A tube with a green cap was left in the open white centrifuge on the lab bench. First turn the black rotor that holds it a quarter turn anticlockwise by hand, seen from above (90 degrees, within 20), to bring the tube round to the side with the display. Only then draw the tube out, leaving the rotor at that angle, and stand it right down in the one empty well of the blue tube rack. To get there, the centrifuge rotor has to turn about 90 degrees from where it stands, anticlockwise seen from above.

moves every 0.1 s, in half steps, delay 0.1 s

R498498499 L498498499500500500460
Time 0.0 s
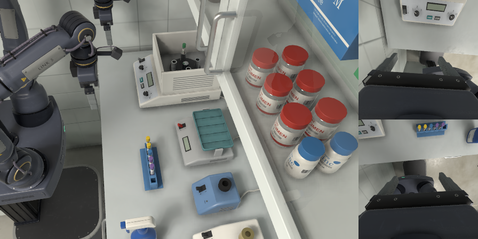C553 R445670403500600500521500402110e390629350 L438692503500600500521500402110e361633491

R499498491 L504498500501500498460
R501498477 L517500501501500498460
R503498451 L540500502502500494460
R507496425 L567502506501500492460
R511494407 L588502508503500488460
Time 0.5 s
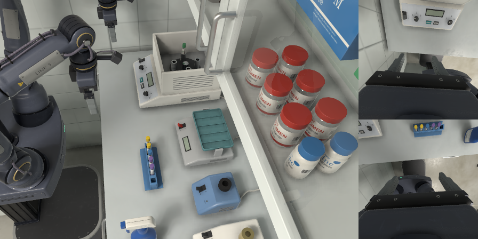C553 R446670396500600500521500402110e389629347 L444692504502600501521500402066e364633491

R511494396 L604502511504500486460
R512494394 L610502511504500486460
R511494396 L609502513504500484470
R511494396 L609506513502500484500
R512494394 L611508514502500484500
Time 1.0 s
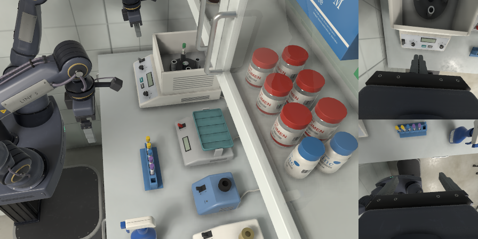C553 R450669370500600500521500402110e383632336 L471693507513599503521500402000e384638492

R512494394 L610516516504500484500
R512494394 L608524517504500484500
R511494396 L599530517504500484500
R510494398 L586532517504500486500
R511494401 L566528514503500488500
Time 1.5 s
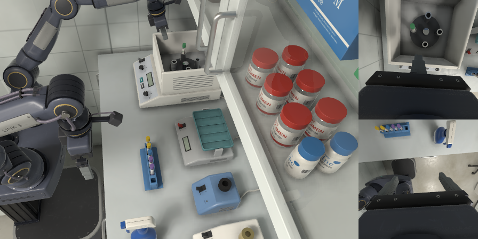C553 R453668343500600501521501402110e380633331 L499699511525597506521500402000e406651491

R510494404 L541520511501500492500
R507494421 L521510507500500494500
R503496445 L507502503
R503498473 L500498500501500498500
R499498491
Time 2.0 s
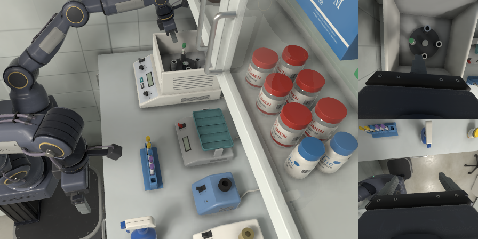C553 R456667323500600500521501402110e382632333 L507703513530595506521500402000e414659491

hold
hold
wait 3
R496498500 L496498500
hold
hold
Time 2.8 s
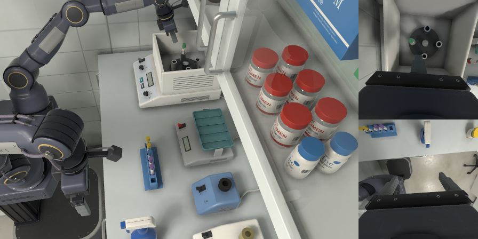C553 R456667323500600500521500402110e382632334 L507703513530595507521500402000e414658491

hold
L497512501
L497528501
L497552501
L498572499
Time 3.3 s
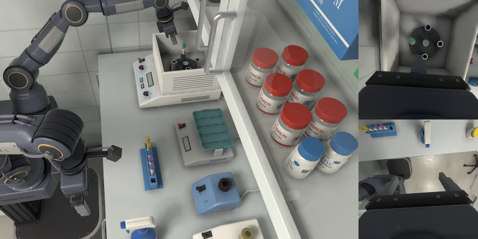C553 R456666323500600500521500402110e382632334 L507707513530595507521500402000e413658492

L499586502
L500586500
L496568494
L495544487
L493516475
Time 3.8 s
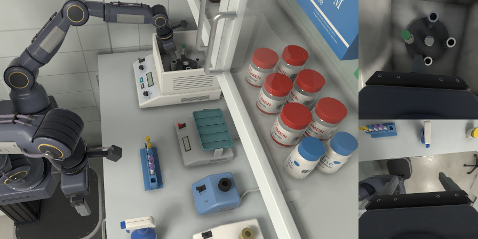C553 R456666323500600500521500402110e382632334 L507726512530595506521500402000e413659494

L496506464
L502498453
L511498448
L520498452
L527498457
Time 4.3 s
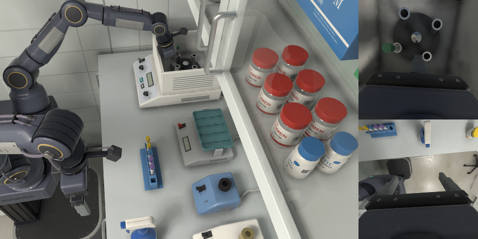C553 R456666323500600500521500402110e382632334 L508728502530595507521500402000e413657490

L532498466
L533498473
L528498484
L521498491
hold
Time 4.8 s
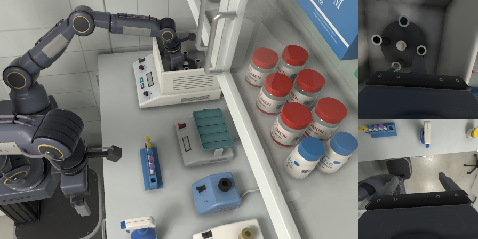C553 R456667323500600500521500402110e382632334 L516728495530595507521500402000e420663485

hold
L497498501
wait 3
L499498502
hold
L499498502
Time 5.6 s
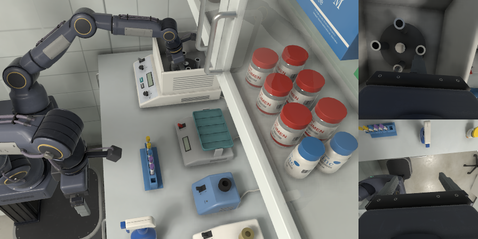C553 R456666323500600500521500402110e382632334 L518728494530595507521500402000e422665484

hold
hold
hold
L496490500
L491476501500500500536
L489452500501500498500
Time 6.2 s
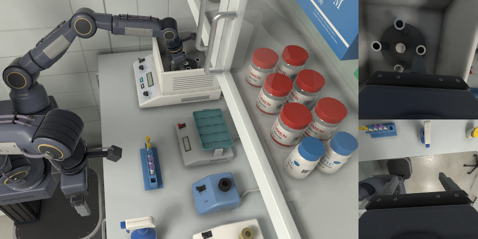C553 R456667323500600500521500402110e382632334 L517727494530595507521500402000e422665484

L488432504502500496500
L483418510501500492500
L476418520502500490500
L467444536501500492500
L462476549500500494500
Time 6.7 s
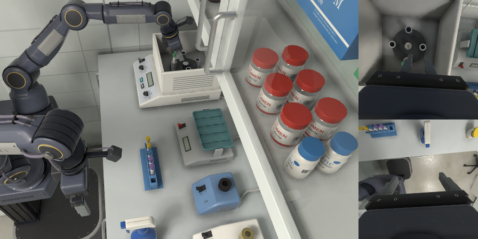C553 R455666323500600500521500402110e382632334 L513709497536593508521500402036e415657485

L468496545
L480500528501502498500
L491500511
L496498505501500498500
hold
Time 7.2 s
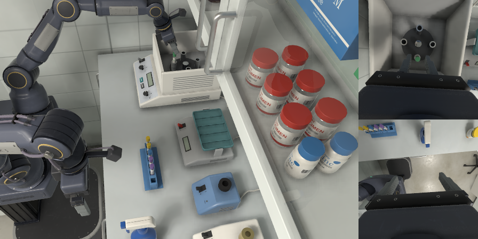C553 R456666323500600500521500402110e382632334 L508708505538592508520500402036e408652490

hold
hold
L497508501
L497520501
L497534501
L498542499
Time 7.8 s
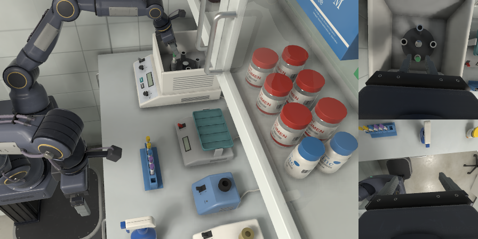C553 R456666323500600500521500402110e382632334 L508710505538592508521500402036e408652490

L497538501
L497526501500500500494
L497514501
hold
L498502499
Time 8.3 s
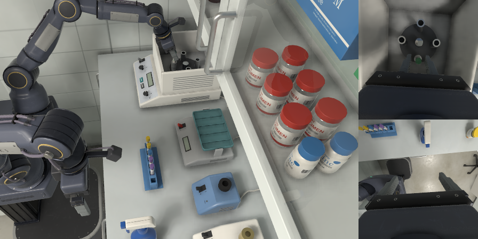C553 R456666323500600500521500402110e382632334 L508718506538592508521500402036e408653491

hold
L498498499500500500494
L497498501
L497498501500500500494
hold
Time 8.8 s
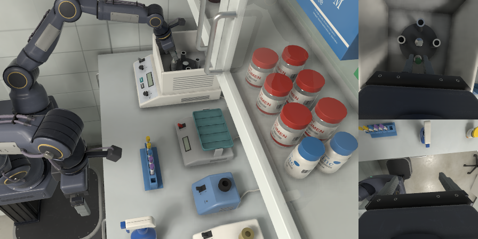C553 R456666323500600500521500402110e382632334 L508719505538592508521500402024e409653491

L498498499500500500494
hold
L498498499500500500495
L497498501
L497498501500500500495
L497496501
L497486501
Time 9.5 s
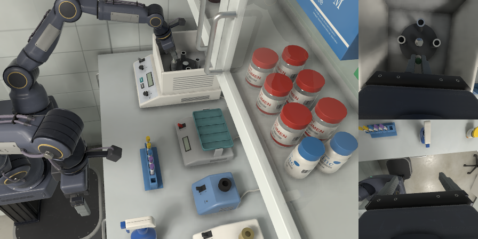C553 R456666323500600500521500402110e382632334 L508719506538592508521500402015e409653491

L498470499
L496446498
L496426498
L490410498
L484402496
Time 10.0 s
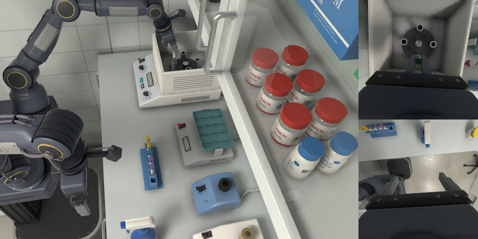C553 R456666323500600500521500402110e382632334 L508707505538592508521500402015e408652490

L479396483
L477402462500504500500
L481424431500516500500
L487458401500526500500
L492486384500532500500
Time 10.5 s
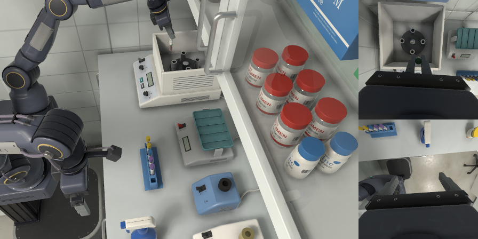C553 R455666323500600500521500402110e382632334 L504684495539592505513500401015e405648485

L492494380500532500500
L493500378500532500500
L492500380498530499500e505496478
L493502378498530499500e509500478
L491504381500530500500
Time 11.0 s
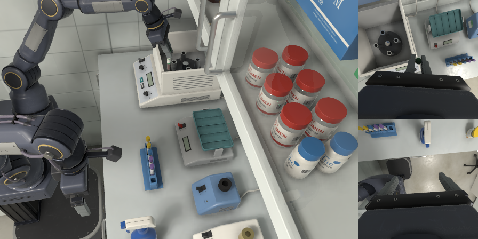C553 R456667323500600500521500402110e382632334 L502683464539592495486500401015e403644478

L491510381500530500500
L490514383498530499500
L489522381498532499500
L488526384500532500500
L487532386500530500500
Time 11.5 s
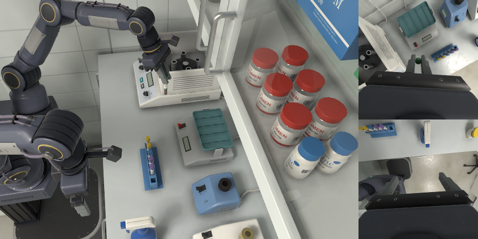C553 R456667323500600500521500402110e382632334 L501688433536592484459500409015e406645470

L485536390500528500500
L485540392498530499500
L484540389498532499500
L485540392498530499500
L484540389500530500500
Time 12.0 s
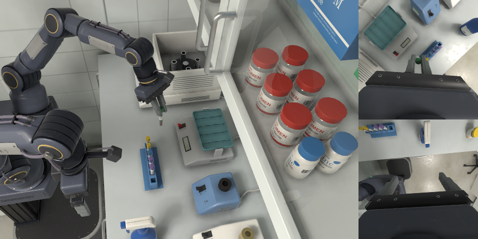C553 R456667322500600500521500402110e382632334 L497698404530592475436500423015e412649460

L484542389500530500500
L485540392500530500500
L485538401498528499500
L486534410498524499500
L489524437498518499500
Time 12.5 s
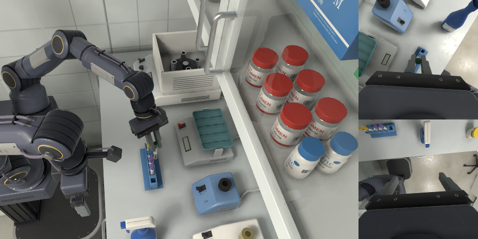C553 R456667322500600500521500402110e382632334 L494709376522592468419500442015e419658445

L492514462500512500500
L494504482
L496500494
R497498503
hold
hold
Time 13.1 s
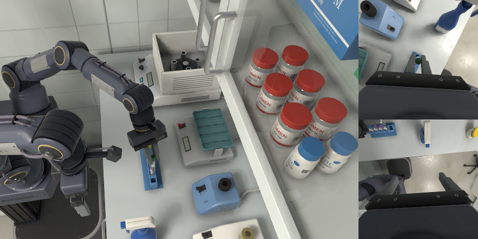C553 R456667323500600500521500402110e382632334 L493712368520592467415500448015e421664438

L496510500499500497500
L496522500
L496544500499500497500
L496558500499500497500
L496564500
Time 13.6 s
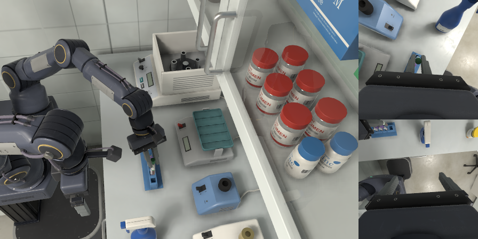C553 R456667323500600500521500402110e382632334 L493718368521592466415501448015e421663439

L497554501501500498500
L497542501
L497534501
L497534501
L498536504
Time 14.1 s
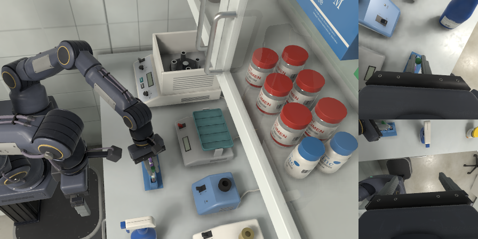C553 R456667323500600500521500402110e382632334 L493731367522592467415502448015e423665440

L497548503
L497562501
L497564501
L497560503
hold
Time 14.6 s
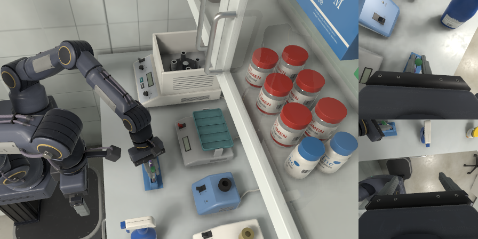C553 R455667323500600500521500402110e382632334 L493735367524590465415502448015e424666441

L497540503
hold
L497534503505500504504
L497532503
L497526503
L497518503
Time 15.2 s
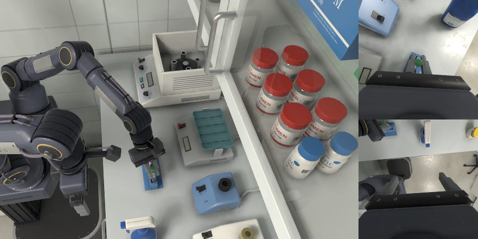C553 R455666323500600500521500402110e382632334 L493736367523591465415502447014e424666441

L497504503
L497492503
L496484505
L495480502
L495484502
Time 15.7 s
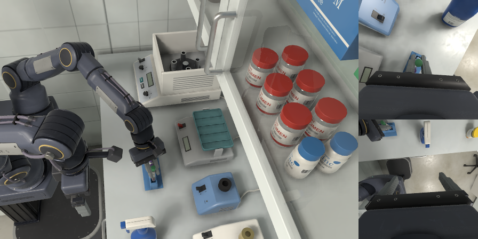C553 R456667322500600500521500402110e382632334 L493735368522592467415501448014e424666440

hold
hold
L497498501
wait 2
L498504504499500497500
L498510504
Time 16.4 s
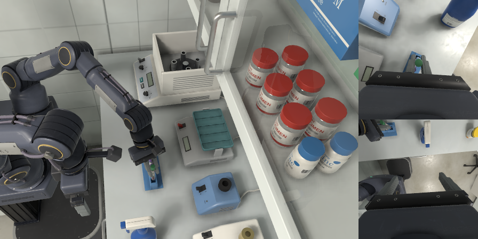C553 R456666323500600500521500402110e382632334 L492733368522592467415501448014e423666440

L498516504
L497518503498502499500
L497516501498504499500
L497512501500508500500
L497510501500516500500
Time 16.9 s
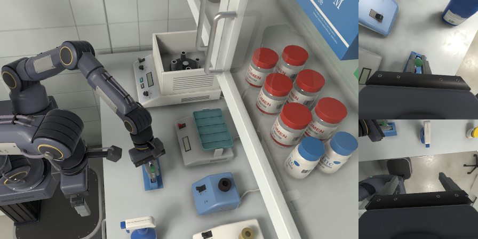C553 R456666323500600500521500402110e382632334 L493738368522591465414502449014e424666441

L497512501500524500500
L497514501500530500500
L496516500500534500500
L496514500498534499500
L496512500498528499500
